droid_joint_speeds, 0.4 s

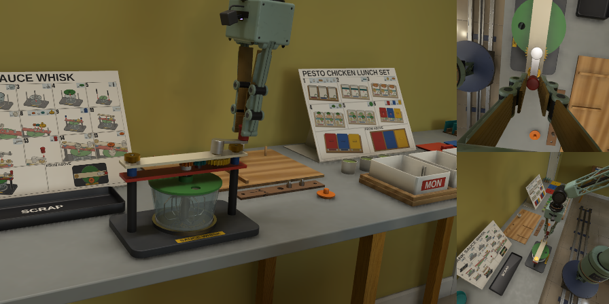R joints 83 14 114 5 51 -86, 123 -594 1076, 7 0 -100, -2 -100 0, 24. Torso joints 22. Base. Camera 651 259 1303, -48 -83 -28, -87 48 6

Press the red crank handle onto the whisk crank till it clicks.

[0.10, 0.02, 0.05, 0.23, -0.06, -0.24, 1.00, 0.000, 0.000, 0.000, 0.000]
